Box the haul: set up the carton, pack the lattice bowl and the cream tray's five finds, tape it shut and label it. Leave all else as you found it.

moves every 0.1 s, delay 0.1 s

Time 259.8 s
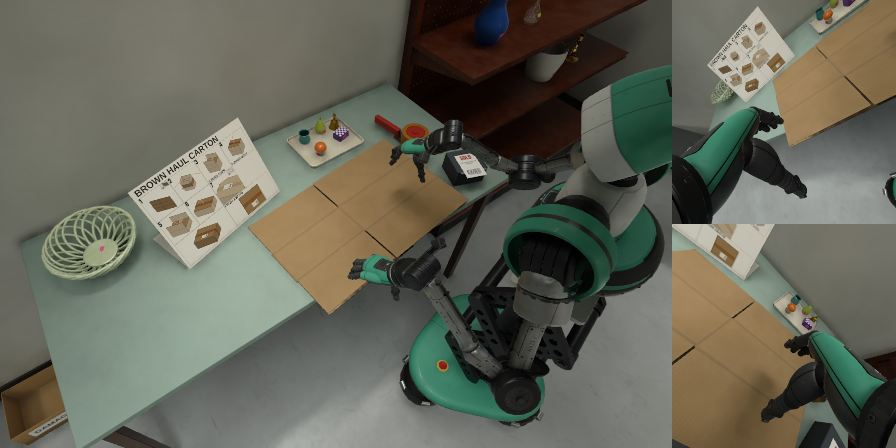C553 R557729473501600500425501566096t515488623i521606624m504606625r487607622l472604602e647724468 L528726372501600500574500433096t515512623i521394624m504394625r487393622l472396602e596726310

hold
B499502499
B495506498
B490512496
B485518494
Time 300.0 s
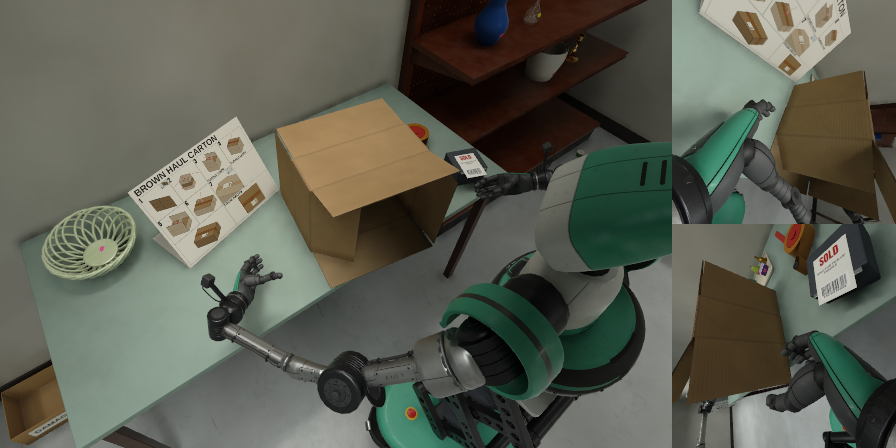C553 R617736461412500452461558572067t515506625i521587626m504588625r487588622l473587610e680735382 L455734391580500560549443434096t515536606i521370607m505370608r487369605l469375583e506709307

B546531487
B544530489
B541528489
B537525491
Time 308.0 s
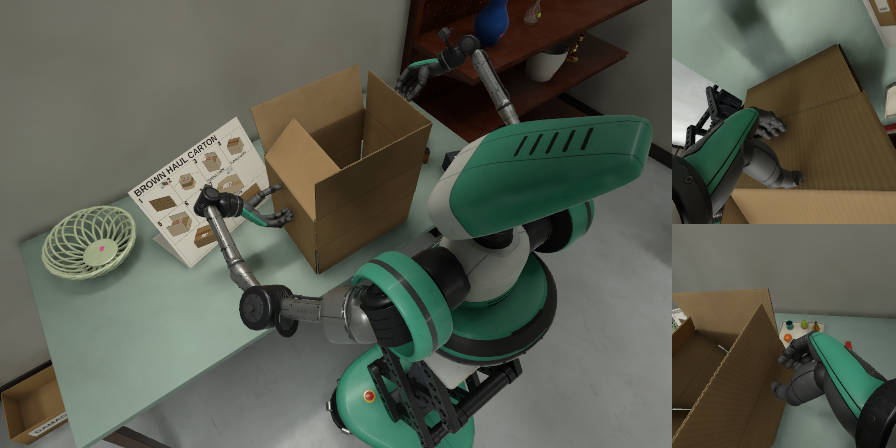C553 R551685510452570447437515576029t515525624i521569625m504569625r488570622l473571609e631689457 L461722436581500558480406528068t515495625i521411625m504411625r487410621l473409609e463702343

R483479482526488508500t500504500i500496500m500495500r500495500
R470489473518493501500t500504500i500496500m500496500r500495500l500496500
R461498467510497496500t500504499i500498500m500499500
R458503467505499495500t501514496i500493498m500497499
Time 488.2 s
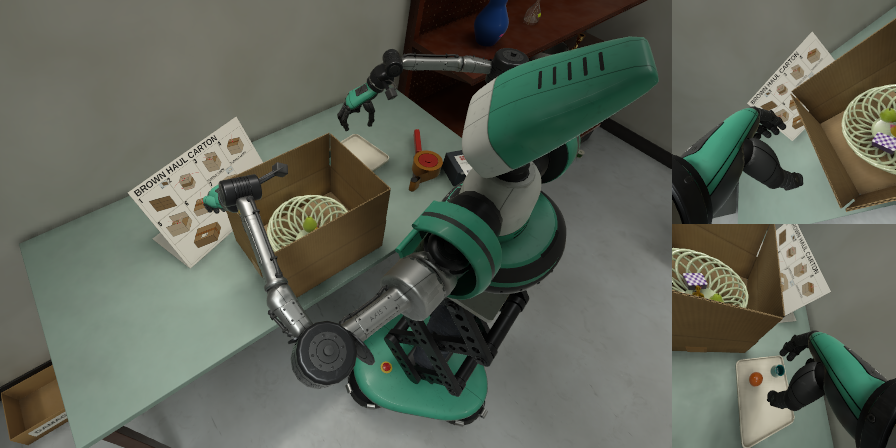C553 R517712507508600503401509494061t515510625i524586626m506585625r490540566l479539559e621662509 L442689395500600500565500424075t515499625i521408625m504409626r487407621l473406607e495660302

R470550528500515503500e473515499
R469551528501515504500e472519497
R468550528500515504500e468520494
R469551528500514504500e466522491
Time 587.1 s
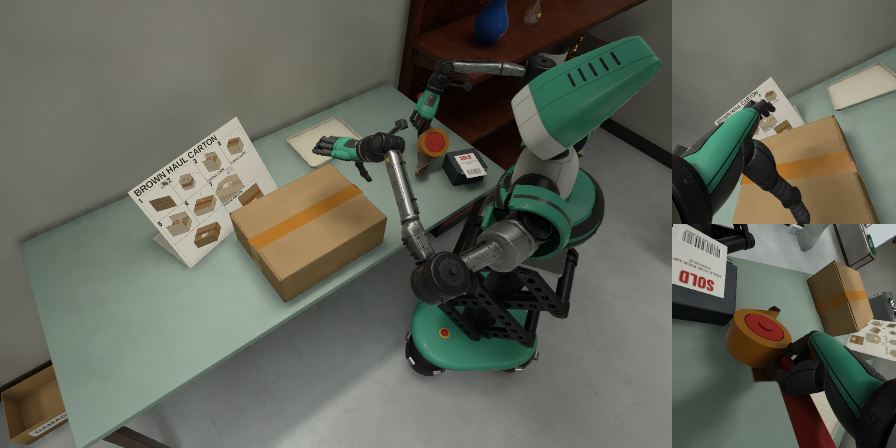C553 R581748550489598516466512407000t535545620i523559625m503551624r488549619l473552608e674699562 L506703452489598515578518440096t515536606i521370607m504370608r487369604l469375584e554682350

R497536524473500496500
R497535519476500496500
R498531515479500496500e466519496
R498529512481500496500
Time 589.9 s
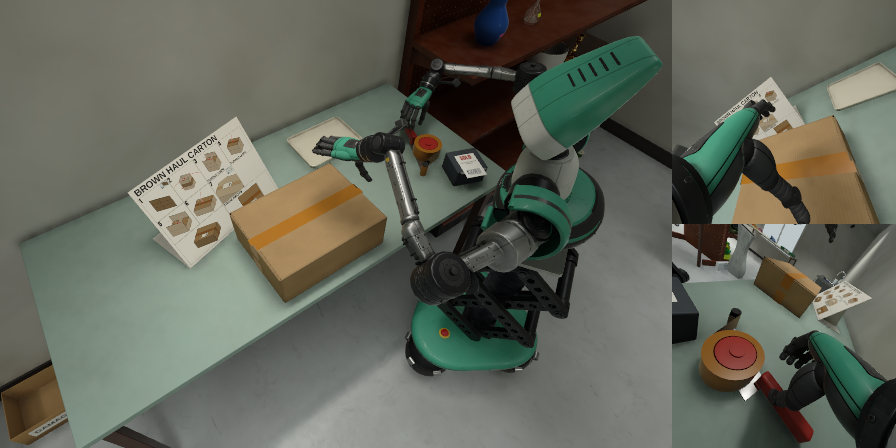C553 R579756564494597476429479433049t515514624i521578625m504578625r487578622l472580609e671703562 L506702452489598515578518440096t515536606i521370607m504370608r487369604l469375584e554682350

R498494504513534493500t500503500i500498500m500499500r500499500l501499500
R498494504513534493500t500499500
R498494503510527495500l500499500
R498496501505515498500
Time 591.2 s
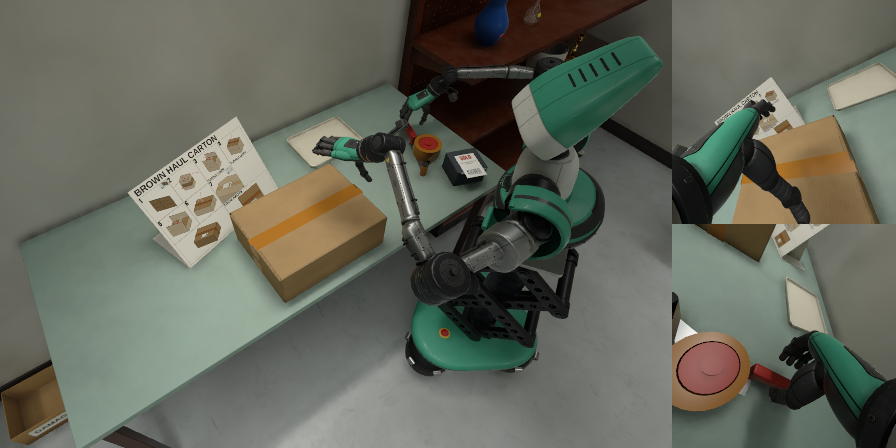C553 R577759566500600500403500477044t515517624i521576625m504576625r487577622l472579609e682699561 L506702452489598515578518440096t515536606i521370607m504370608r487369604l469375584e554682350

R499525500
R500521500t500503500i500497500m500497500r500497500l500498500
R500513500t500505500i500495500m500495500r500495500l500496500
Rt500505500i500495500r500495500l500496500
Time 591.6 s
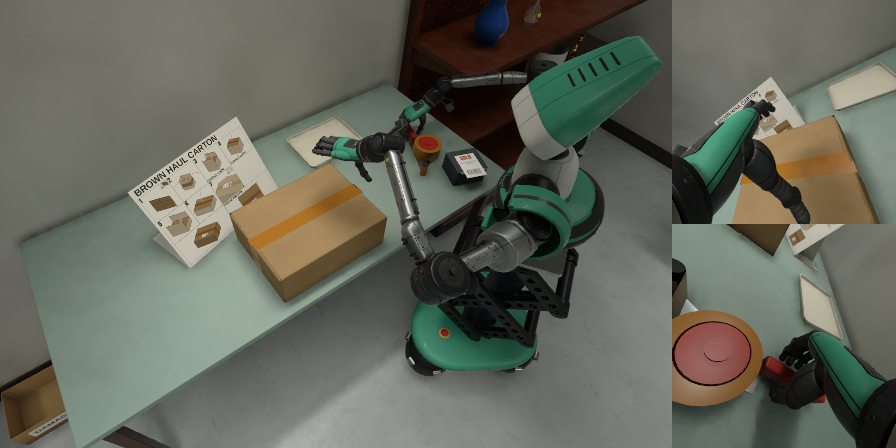C553 R577771566500600500404500471043t515517624i521576625m504575625r487576622l472578609e679702561 L506703452489598515578518440096t515536606i521370607m504370608r487369604l469375584e554682350

Rt500504500i500495500m500495500r500495500l500496500
Rt500504500i500495500m500495500r500495500l500496500
Rt500504500i500495500m500495500r500495500l500495500
Rt500504500i500495500m500495500r500495500l500495500
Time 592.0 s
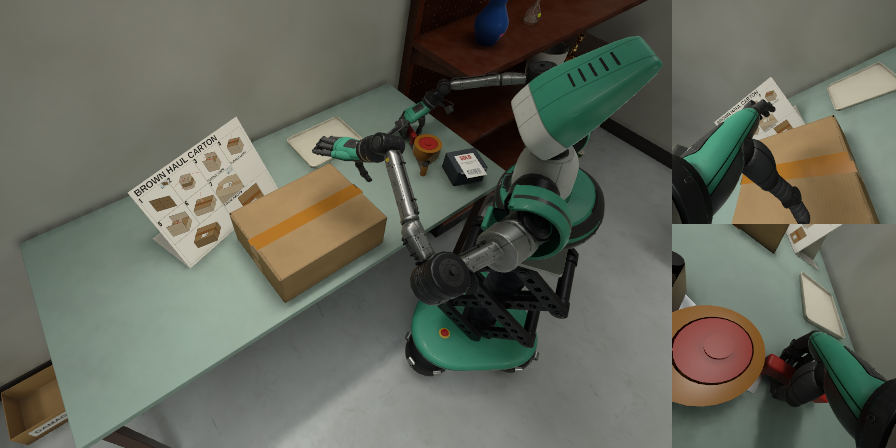C553 R577772566500600500404500471031t515523624i521569625m504569625r487569622l472573609e678702561 L506703452489598515578518440096t515536606i521370607m504370608r487369604l469375584e554682350

Rt500505500i500495500m500495500r500495500l500495500
Rt500505500i500495500m500495500r500495500l501494500
Rt500505500i500495500m500495500r500495500l501494500
Rt500501500i500499500m500499500r500494500l500493500
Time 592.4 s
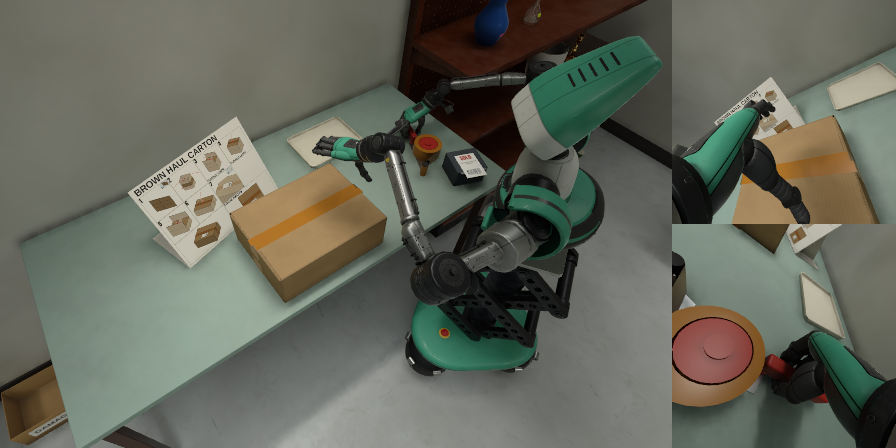C553 R577772566500600500404500471020t515528625i521563626m504563626r487563622l472566609e678702561 L506703452489598515578518440096t515536606i521370607m504370608r487369604l469375584e554682350

Rt501515495i499493497m500497498r500498499
Rt503529488i499486494m500494496r500496498
Rt504538482i499482492m500491495r501494498l501497499
R500499499500500500500t504536483m500492496r501495498
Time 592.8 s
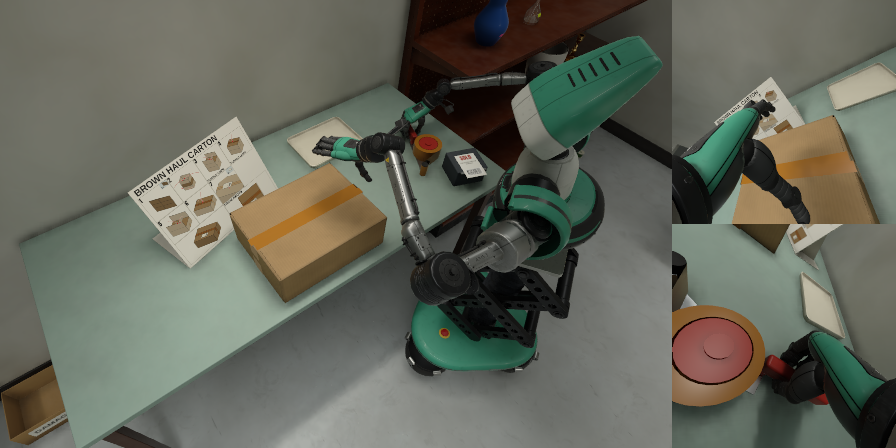C553 R577772566500600500404500471017t516529624i521561625m504561625r487561622l472561610e678702561 L506703452489598515578518440096t515536606i521370607m504370608r487369604l469375584e554682350

Ri500481493m500491497l501497499
Rt503535484
R500499500i499480492
hold
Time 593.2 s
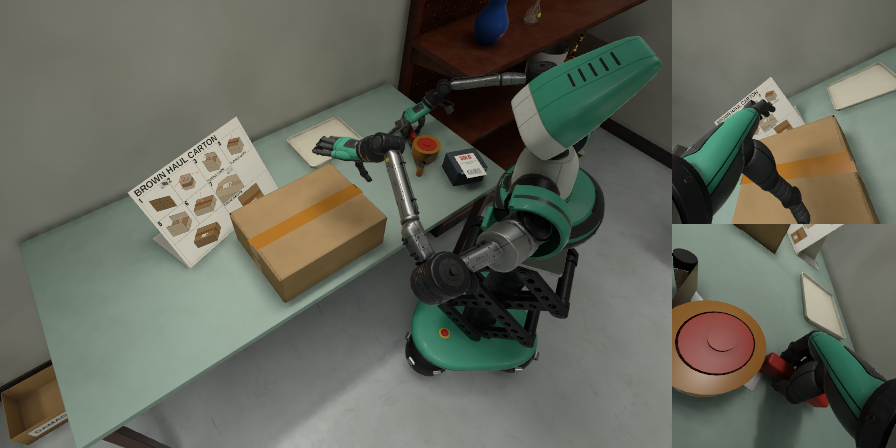C553 R577772566500600500404500470016t517531624i522562625m504561625r488560621l472559609e678702561 L506703452489598515578518440096t515536606i521370607m504370608r487369604l469375584e554682350

hold
hold
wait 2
Rt501535484m501491496
R498499502500499500500
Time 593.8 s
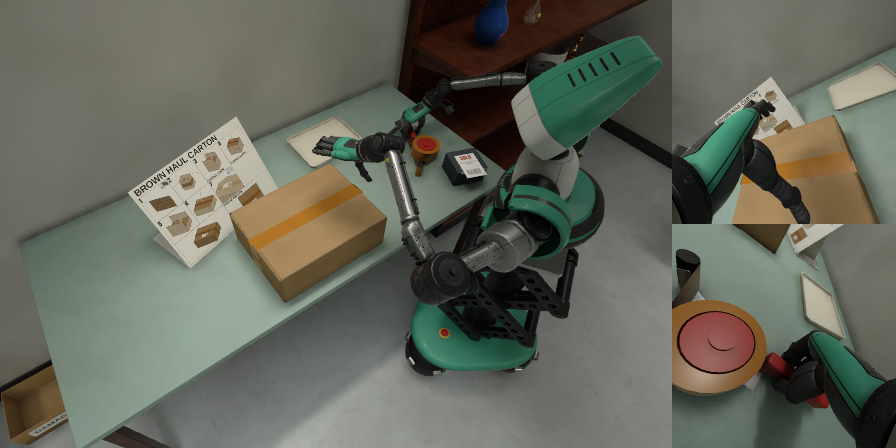C553 R577772566500600500405500470016t517531624i520562625m504561625r488560621l472559609e678702561 L506703452489598515578518440096t515536606i521370607m504370608r487369604l469375584e554682350

R488499508500493500500
R477499515500486500500
R469499518501481500500e455510503
R468499518501479500500
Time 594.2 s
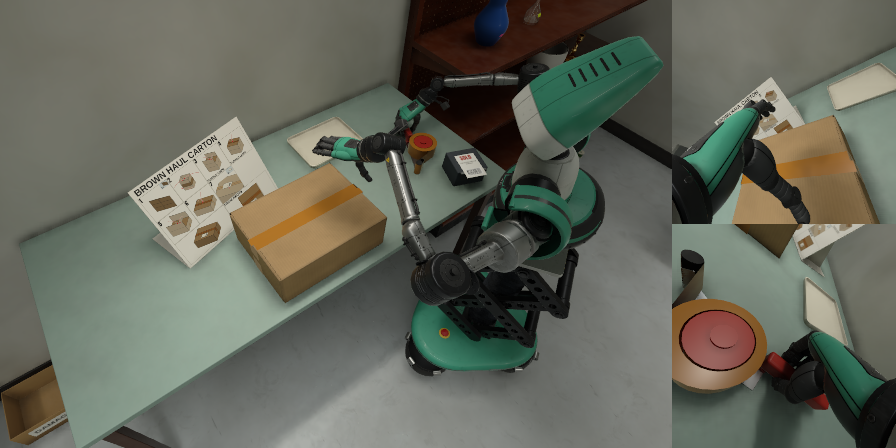C553 R571772570500600500409500459016t517531624i520562625m504561625r488560621l473558609e672704562 L506702452489598515578518440096t515536606i521370607m504370608r487369604l469375584e554682350

R467499517501476500500
R470501514500476500500t499526489i500484494m500493497r500498499
R480500508501483500500t499509497i500494498m500498499r500499500
R492500504t500499500i500501500m500501500r500501500l500501500
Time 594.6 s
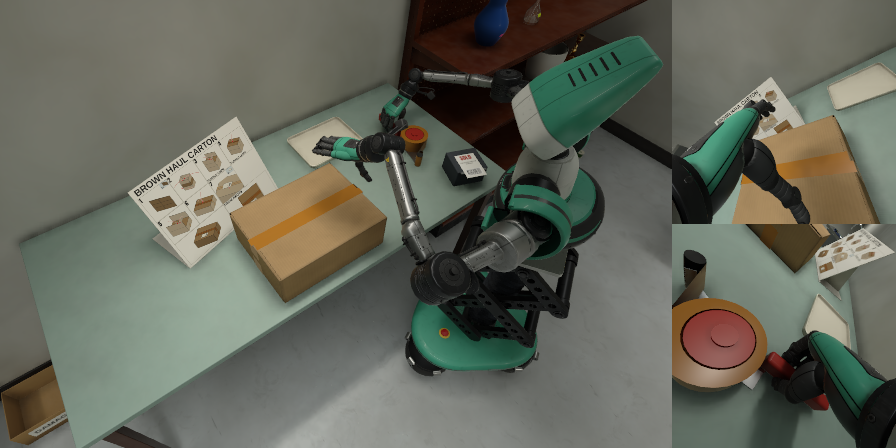C553 R558772576500600499427499432016t517531624i519562625m504561625r488559621l473558609e650709560 L506703452489598515578518440096t515536606i521370607m504370608r487369604l469375584e554682350

Rt500499500i500501500r500502500l500502500
Rt500499500i500502500m500502500r500503500l500503500
R501500501500500500500t499498500i500502500m500502500r500503500l500503500
Rt499494500i500505500m500506500r500507500l500508500
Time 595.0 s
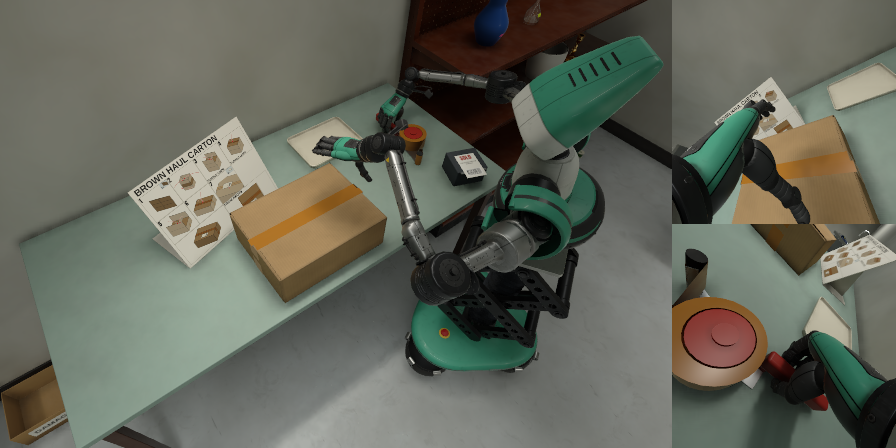C553 R557772576500600500429500430021t518529624i519565625m504563625r488562621l473560609e645709559 L506702452489598515578518440096t515536606i521370607m504370608r487369604l469375584e554682350

Rt498491500i501510500m500510500r500511500l499514501
Rt498493500i501507500m500508500l500511501
Rt499497500i501503500l500508500
hold
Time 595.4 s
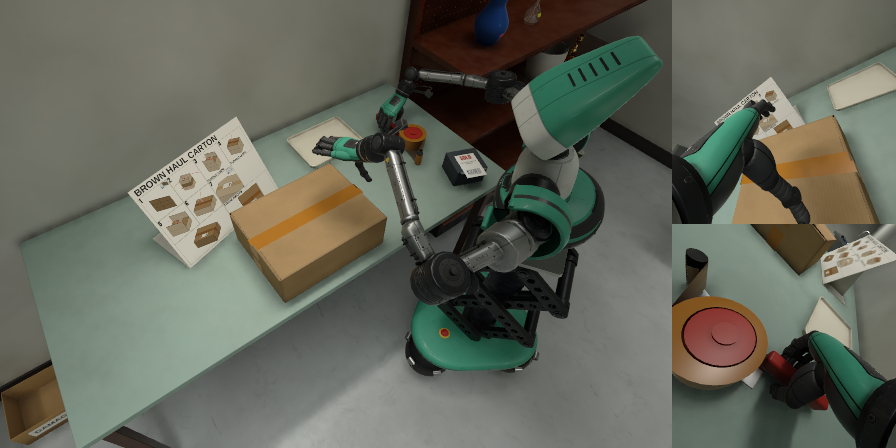C553 R558772576500600500429500430038t516520624i520574625m504573625r488573621l472574610e645709559 L506703452489598515578518440096t515536606i521370607m504370608r487369604l469375584e554682350

hold
R500499499
R500498499
R500495500
R500483500
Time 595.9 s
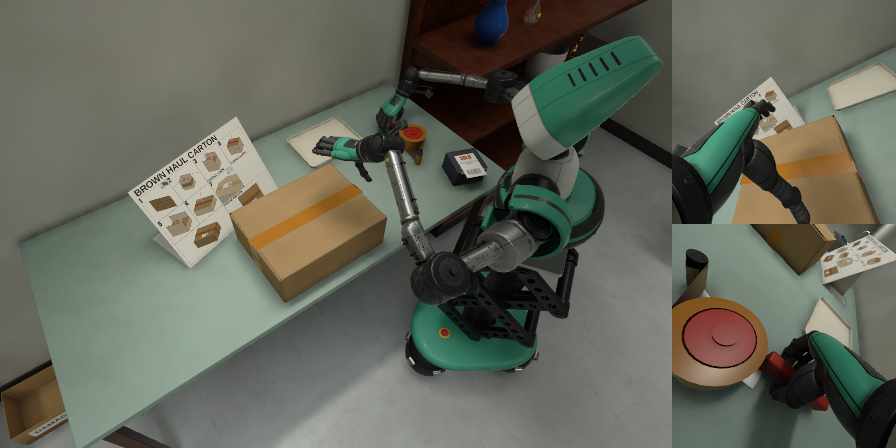C553 R557772576500600500429500430038t516520624i521573625m504573625r488573621l472575609e645709559 L506703452489598515578518440096t515536606i521370607m504370608r487369604l469375584e554682350

R500469500
R500459500
R501458500
R501458499e503483503
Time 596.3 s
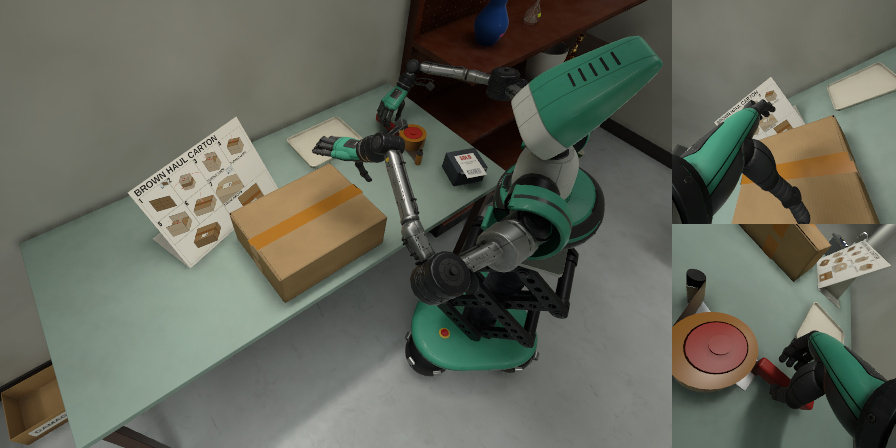C553 R557760576500600500429500430038t516520624i521573625m504573625r488573621l472575609e647705560 L506703452489598515578518440096t515536606i521370607m504370608r487369604l469375584e554682350

R501461500e503484502
R501475500
R500490500
hold
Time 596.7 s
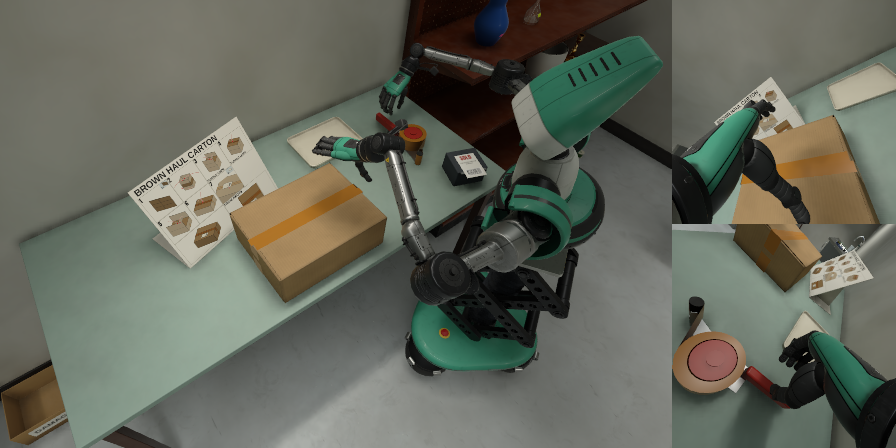C553 R558747576500600500429500430038t516521624i521573625m504573625r488573621l472576609e648700561 L506703452489598515578518440096t515536606i521370607m504370608r487369604l469375584e554682350

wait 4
R500500500
hold
hold
R500500500 Lt500500501i500501501
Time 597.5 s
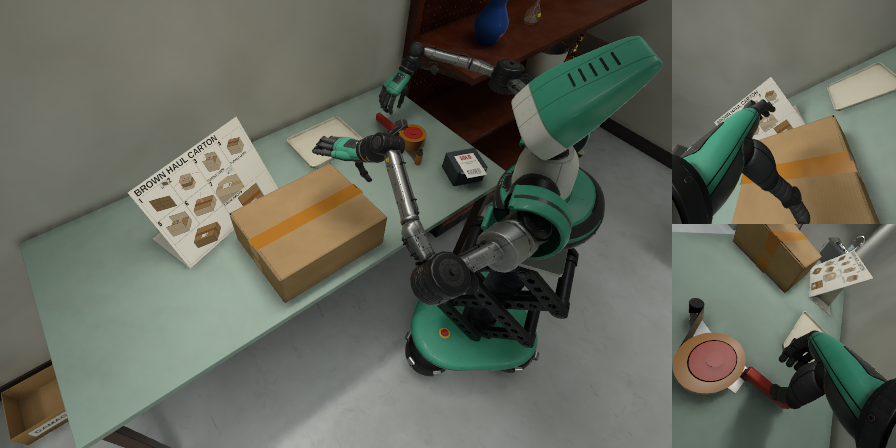C553 R557747576500600500429500430038t516521624i521573625m504573625r488573621l472576609e647700561 L506703452489598515578518440096t515536606i521370607m504370608r487369604l469375584e554682350

Lt500496505i500506506m500503503r500501501
Lt502489510i500514512m500509508r500507507l500503504
Lt499481514i500518514m500519514r500511510l500507508
Lt498481512i500517511m500520513r500520514l502515514
Lt500487507i500512506l502516514
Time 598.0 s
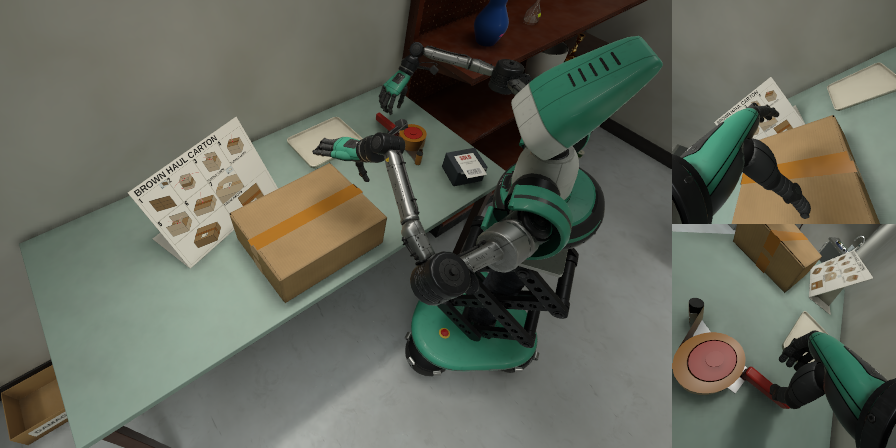C553 R557747576500600500429500430038t516521624i521573625m504573625r488573621l472576609e647700561 L506703452489598515578518440096t516525616i521382618m504379617r487375611l469378588e554682350

Lt501494503m500507504r500512506
Ll501506504
Ll501503502
R501495499500502500500 L507504509502501503500t500495502i500505501m500505500r500507501l501505503
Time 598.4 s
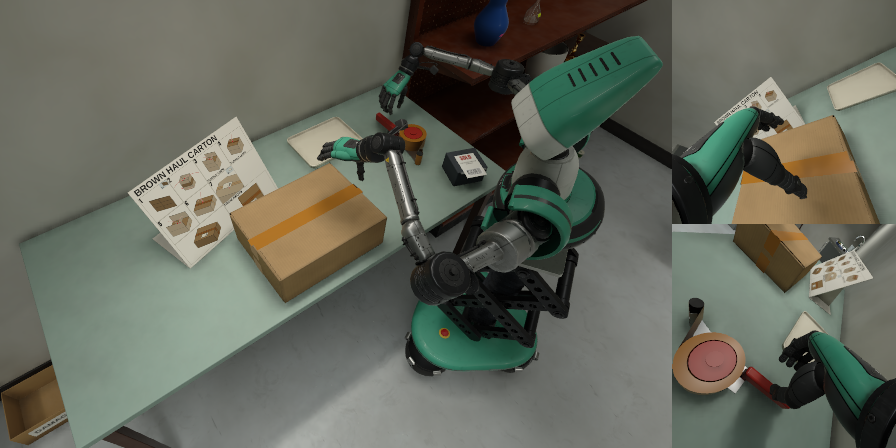C553 R557747576500600500429500430038t516521624i521573625m504573625r488573621l472576609e647700561 L506703452489598515578518440096t515512623i521395625m504393625r488392621l472394601e554682350

R503486496500505500500 L519512526506503508500l500504502
R505479493500507500500 L530520540509505512500t500491501i500508500m500510500r500511500l500507504
R506476492500507500500 L535522545511505513500t500495501i500504499m500504500r500505500
R505476492500507500500 L535522545512505513500t499492500i500505499m500508500r500508500l500505502
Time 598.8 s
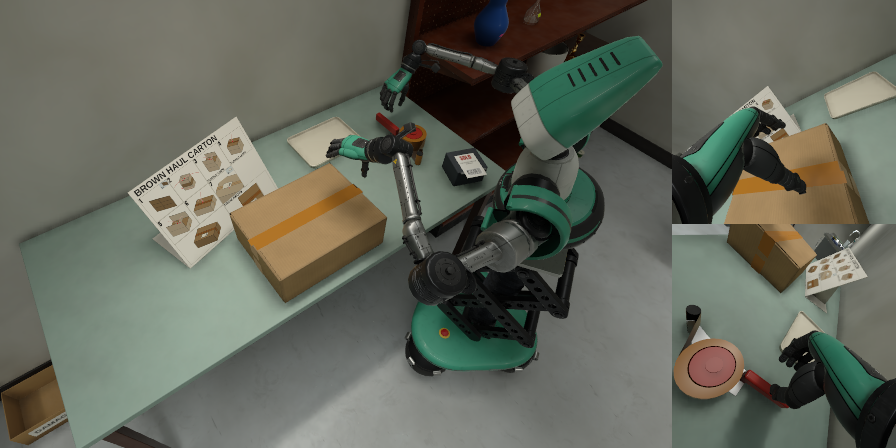C553 R559742575500600500424500435038t516520624i521573625m504573625r488573621l472576609e652698562 L514708463479595524573532439086t516504625i521405627m504402626r488403621l472402606e551685353

R504476492500508500500 L534523545512506513500t499490500i500506499m500510500l500504502e486512524
R504477492500508500500e513491502 L534524545511506513500t500497500i500499500m500501500e484513530
R505477492499508500500 L534523545511506513500t500502500i500499500m500501500l500507502e483518535
R506476492499508500500 L534521545512505513500t500499500i500504500m500504500r500506500l500510502e484523541
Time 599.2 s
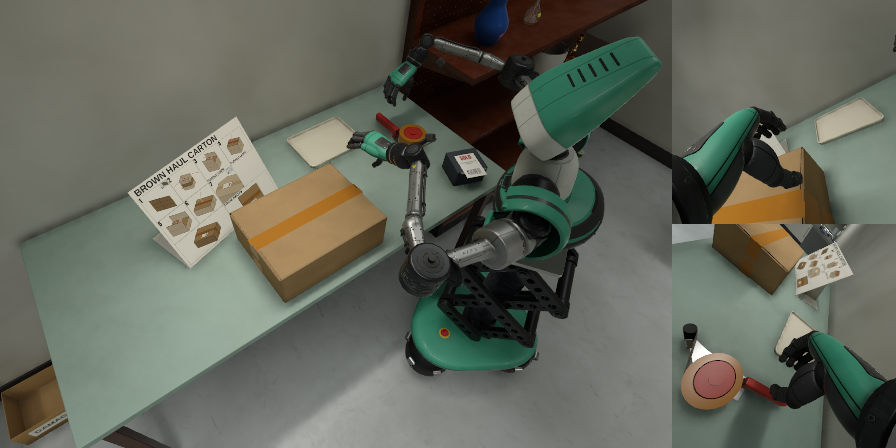C553 R560734572500600501418501442038t516521624i521573625m504573625r488573621l472576609e656696563 L525716479467586538562550440072t515496625i521410626m504409626r488408622l472406608e547689360

R506477491500509500500 L533522544511505513500t500491500i500510500m500512500r500512500l500511501e486527543
R507474489500512500500t499497500i500502500m500503500r500503501l500503500 L529519539510505512500i500510500m500512500r500512500l500512500e491526541
R509472484500517500500 L523516531508504510500t500492500i500510500m500512500r500512500l500504500e495523534
R513469479500525500500t500495500i500505500m500505500r500506500l500505500 L515511520506502507500t500492500i500511500r500505500l500504500e498516523
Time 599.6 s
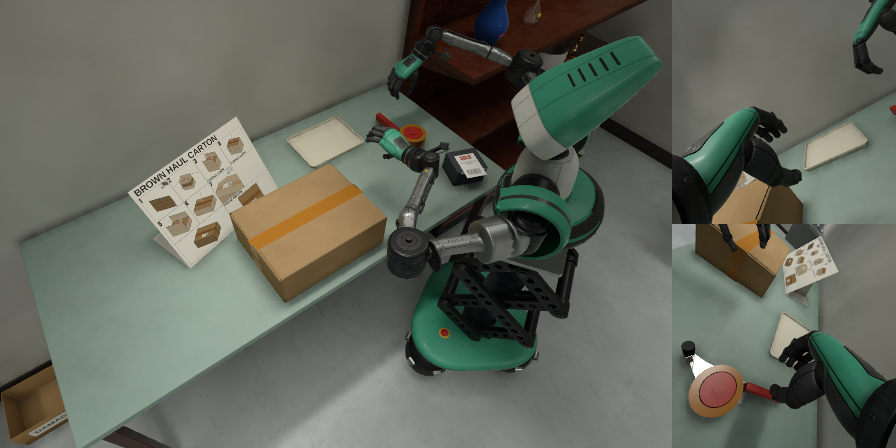C553 R562724568500600500411500454039t515520624i521574625m504574625r488574621l472576609e661693563 L538724497456573553548568445059t515492625i521417626m504417626r488419622l472420610e541698377

R516467474500532500500t500495500i500506500m500505500r500506500l500505500 L508505510t500492499i500505499m500506499r500505500l500503500
R518464470499536501500t500495500l500504500 L503501504502501501500t500491499i500505499m500504499r500503500
R518464468499538501500t500492500i500507500m500507500r500507500l501506500 Lt500498499i500504499
R514470474499531500500 Lt501494499i500507500m500504500
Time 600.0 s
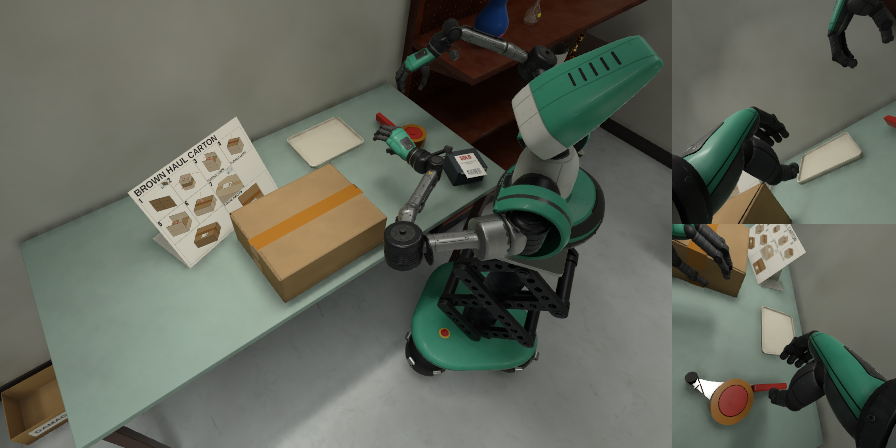C553 R568711559500600501400500492051t515514624i521580625m504580625r488581622l472582609e672689562 L542726503453567558542574448041t515482624i521426625m504426625r488426622l472425609e541702384

R507484486499518500500 Lt500498500i500500501m500501500
R502496496l500502500 Lt500494500i501500500
Lt500500501i500497500
hold
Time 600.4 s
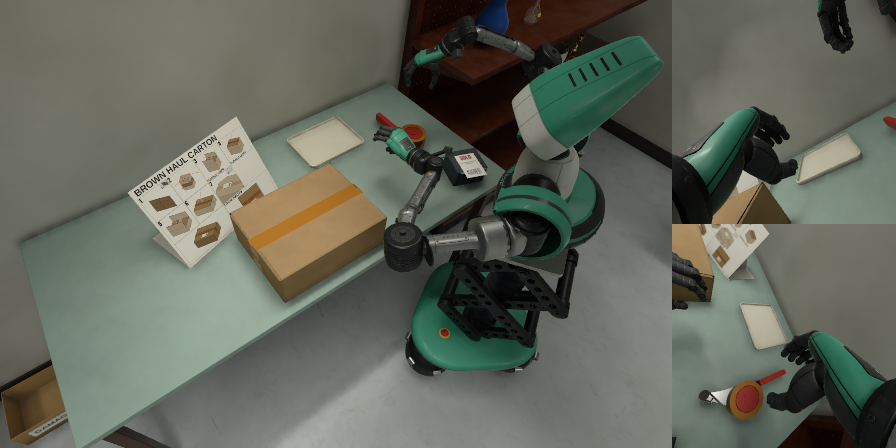C553 R572704552499600500402499521062t515508624i521585625m504585625r488586622l473588609e673688562 L542726503454567558542574448032t515477624i521430625m504428625r488427622l472425609e541703384

Lt500502500i500499500
B494501495
B483503486
L502499499 B470506475
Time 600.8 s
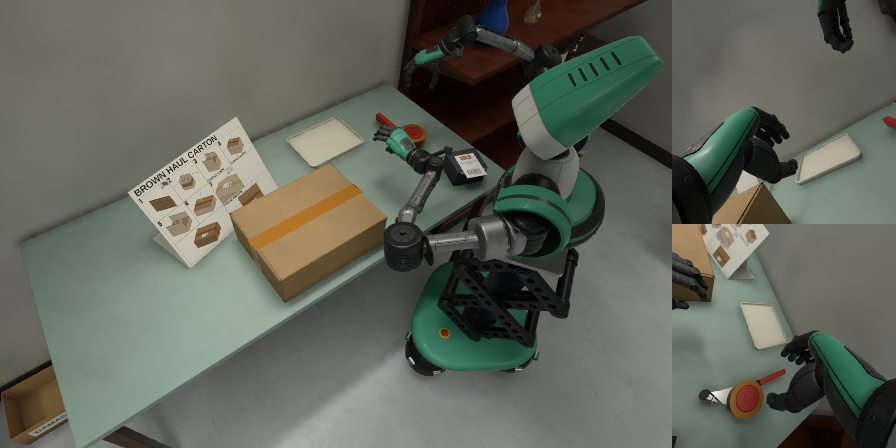C553 R572704553500600500402500521063t515508624i521585625m504585625r488586622l473588609e674688562 L542727503454567558542574448035t515478624i521428625m504428625r488427622l472425609e541703384

L505497497500500501500 B459509465
B449512457
B441514450
L501499498 B436515444
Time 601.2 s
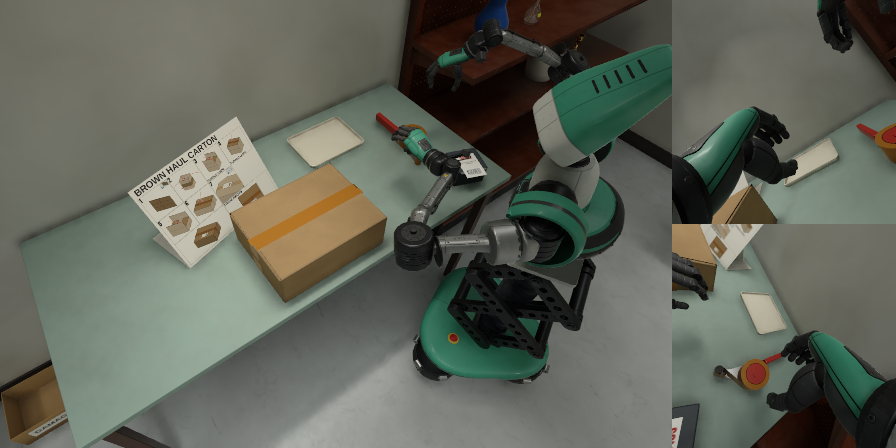C553 R600704548500600500405500532063t515508624i521585625m504585625r488586622l473588609e706687544 L564727502460567562536574444035t515478624i521428625m504428625r488427622l472425609e552703383

B432516441
B431517440
B432517442
B436516445
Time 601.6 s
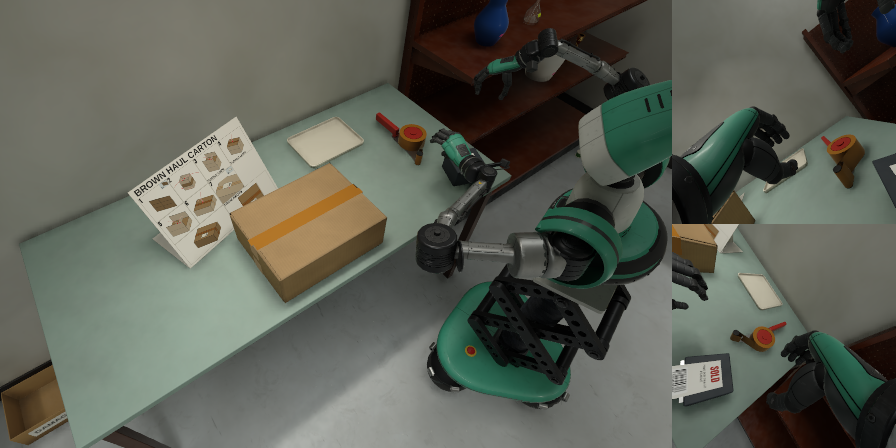C553 R634704538500600500411500545063t515508624i521585625m504585625r488586622l473588609e735688522 L593727498469567567528574439035t515478624i521428625m504428625r488427622l472425609e562703382

L498500500 B442513451
B451511458
B462508467
B473506477
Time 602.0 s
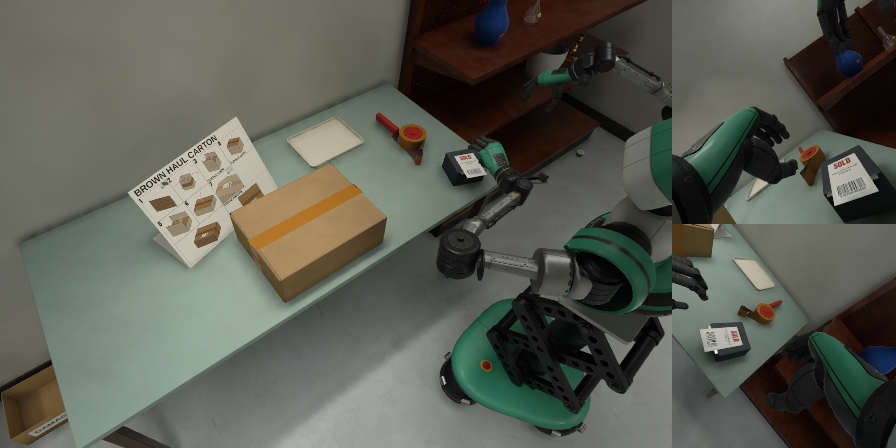C553 R667703523499600500418499557063t515508624i521585625m504585625r488586622l473588609e764688494 L621726488479567571519574436035t515478624i521428625m504428625r488427622l472425609e574703379

B486503488
hold
hold
hold
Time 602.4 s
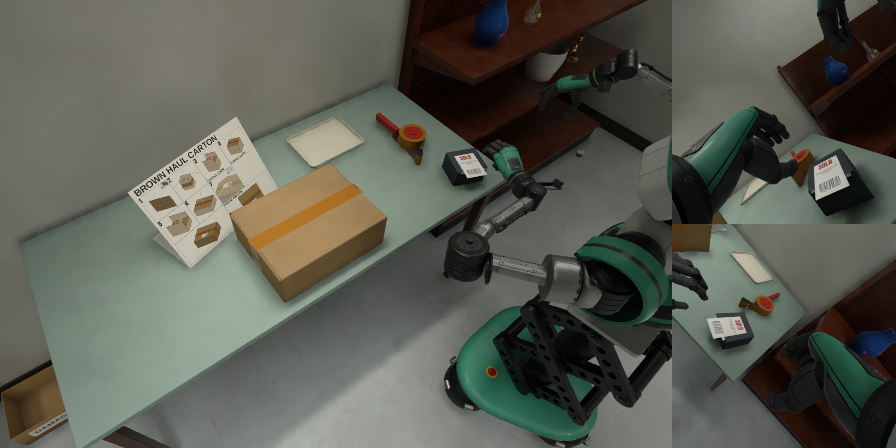C553 R676703518500600500420499560063t515508624i521585625m504585625r488586622l473588609e772688484 L628726485482567572516574435035t515478624i521428625m504428625r488427622l472425609e577703378

hold
hold
hold
hold
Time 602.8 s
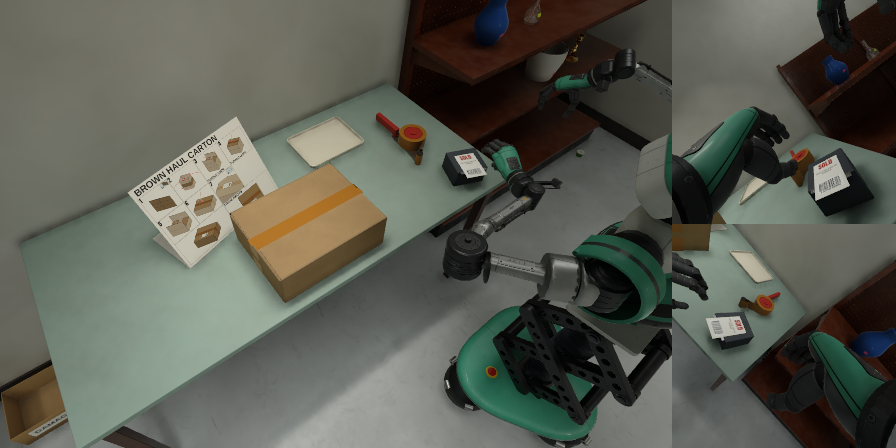C553 R676703518500600500420500560063t515508624i521585625m504585625r488586622l473588609e772688484 L628726486482567572516574435035t515478624i521428625m504428625r488427622l472425609e577703378

hold
hold
hold
L501521500
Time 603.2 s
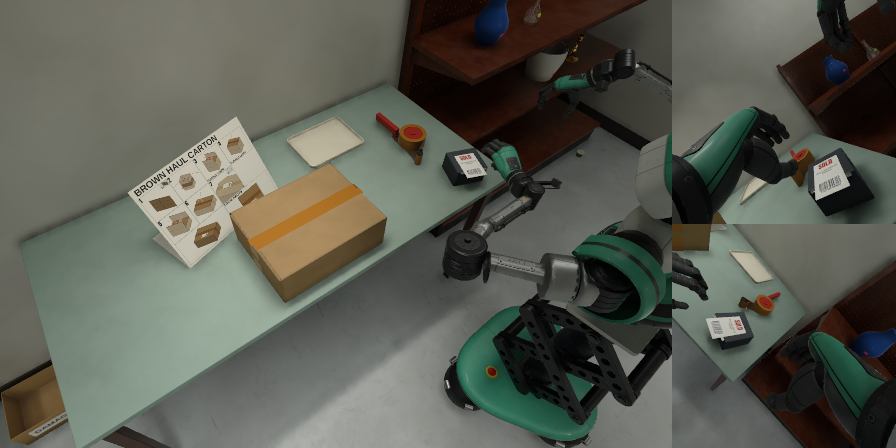C553 R676704518500600500420500560063t515508624i521585625m504585625r488586622l473588609e772688484 L628726486482567572516574435035t515478624i521428625m504428625r488427622l472425609e577703378

L501539500e504521502
L501536500e504518502
L500514500
L500501500
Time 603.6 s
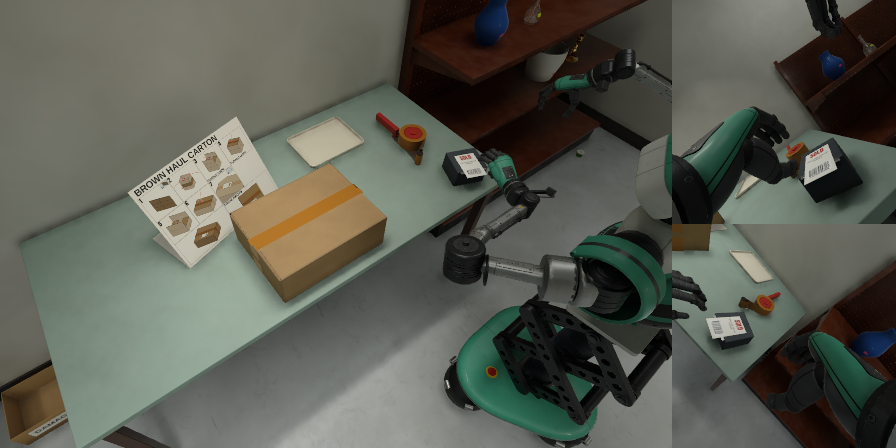C553 R676704518500600500420500560063t515508624i521585625m504585625r488586622l473588609e772688484 L628737486482567572517574435035t515478624i521428625m504428625r488427622l472426609e578708378

hold
hold
L500524503507499502500
L500546505514499504500e512536505
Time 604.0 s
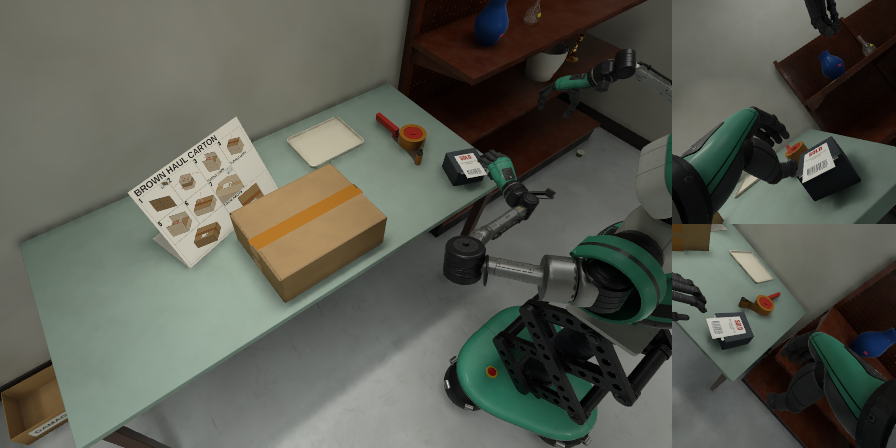C553 R676704518500600500420500560063t515508624i521585625m504585625r488586622l473588609e772688484 L628737486482567572516574435035t515478624i521428625m504428625r488427622l472426609e578708378

L501559507516500504500e517542508
L501550510515501504500e518535510
L500534513510501503500e516524511
L498517516e511511512
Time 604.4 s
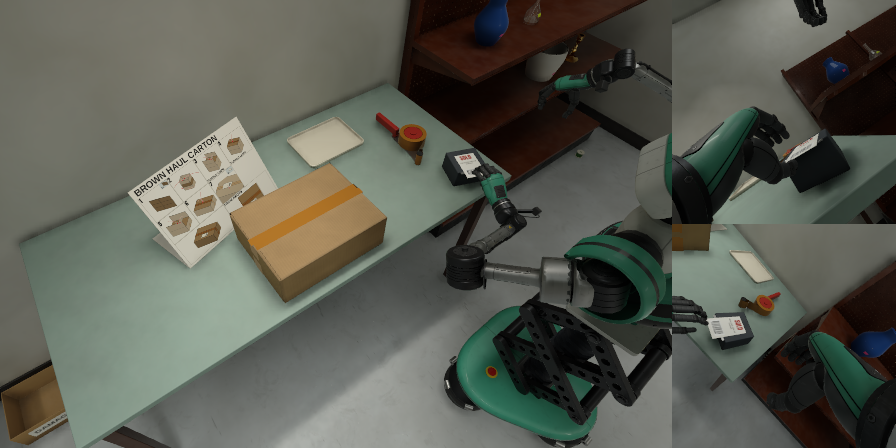C553 R676704518500600500420500560063t515508624i521585625m504585625r488586622l473588609e772688484 L628756489478551583513586451035t515478624i521428625m504428625r488427622l472426609e584723381

L496504519502500500500e507502512
L495501520t500498500i500502500m500502500r500503500l500502500
L496499514t500495500i500504500m500504500r500505500l500504500
Li500504500r500505500l500505500
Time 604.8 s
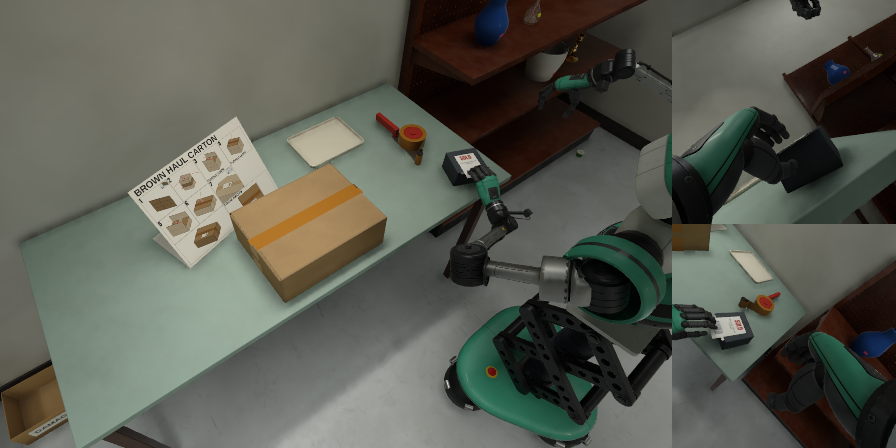C553 R676704518500600500420500560063t515508624i521585625m504585625r488586622l473588609e772688484 L627760497478547586512589455033t515477624i521429625m504429625r488429622l472427609e588726386

Lt500496500i500504500m500504500r500505500l500505500
Lt500497500i500504500m500504500r500505500l500506500
Lt500497500i500504500m500504500r500505500l501506500
Lt500496500i500504500m500504500r500505500l501506500
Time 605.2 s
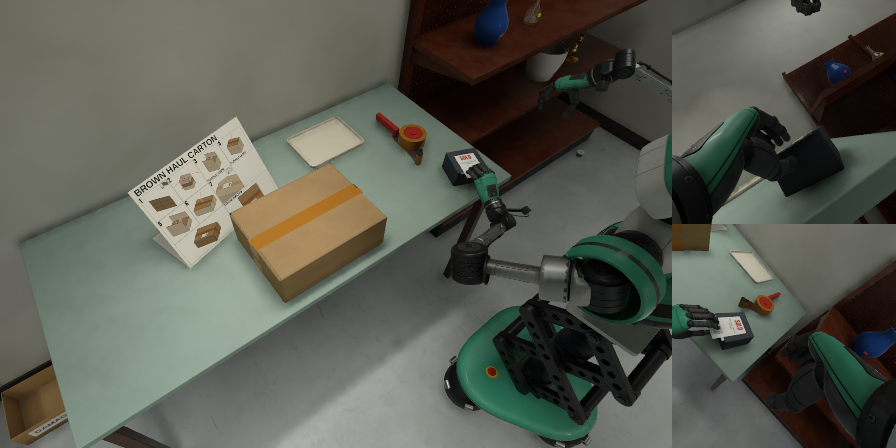C553 R676704518500600500420500560063t515508624i521585625m504585625r488586622l473588609e772688484 L627760498478547586512588455023t515472624i521435625m504435625r488436622l472434610e588726386

Li500504500m500504500r500505500l500506500
Lt500496500i500504500m500504500r500505500l500506500
Lt500496500i500504500m500504500r500505500l500506500
Lt499496500i500504500m500504500r500505500l500506500
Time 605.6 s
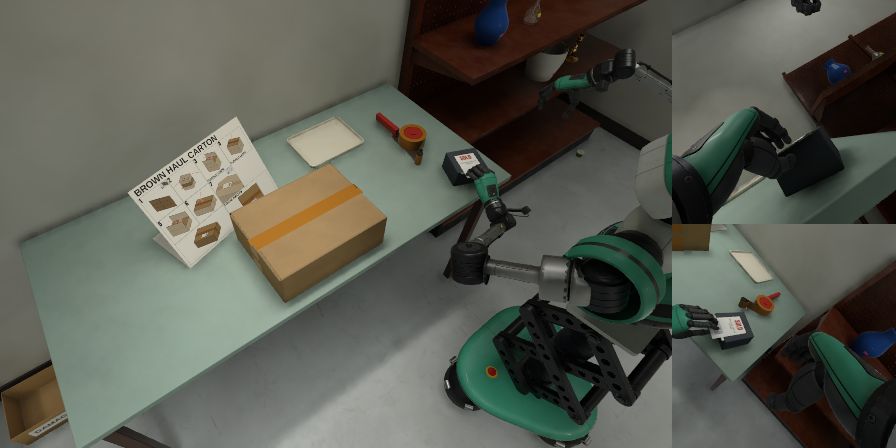C553 R676704518500600500420500560063t515508624i521585625m504585625r488586622l473588609e772688484 L627760498478547586512588455015t516469624i521439625m504439625r488441622l472440610e588726386

Lt499496500i500505500m500504500r500505500l500505500
Lt500496500i500505500m500504500r500501500
Lt500496500i500500499m499500500
Lt500496500i500499500m500499500r500499499
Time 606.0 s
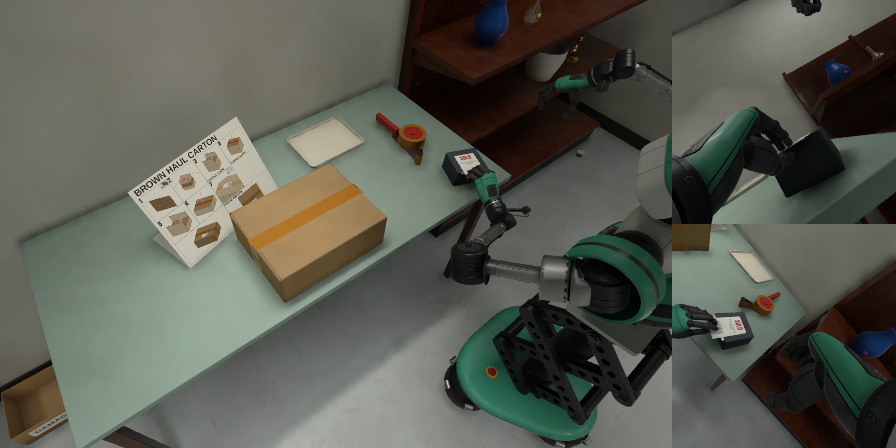C553 R676704518500600500420500560063t515508624i521585625m504585625r488586622l473588609e772688484 L627760498478546586512589455005t515463624i521443626m504443625r488445622l472447610e588725386

Lt500496500
Lt500495500
Lt500496499i500503499m500502500r500501500l500499500
Lt501494497i500505498m500503499
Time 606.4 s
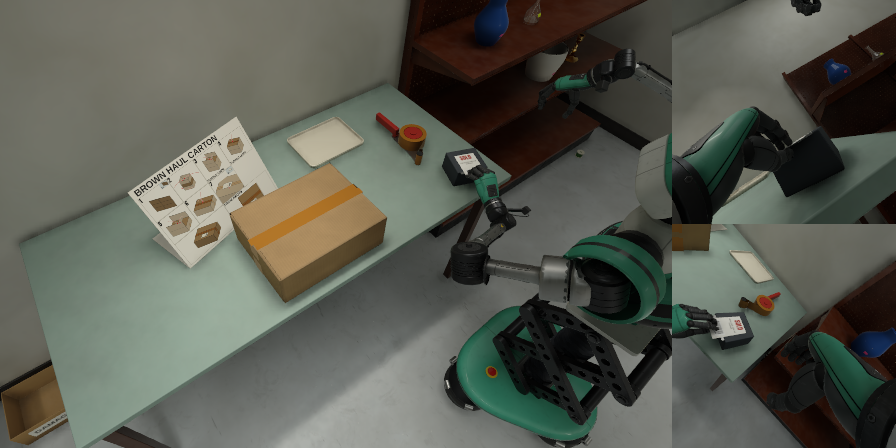C553 R676704518500600500420500560063t515508624i521585625m504585625r488586622l473588609e772688484 L627760498478547586512588455002t515459625i521442626m504442625r487444622l472447610e588726386

Lt501492497i500507498m500505499l500500499e502511492
Lt501492497i499507498m500505498r500502499e506524483
Lt501491497r500502499l500501500e509531478
Lt501490497i499507498m500505498e512532478
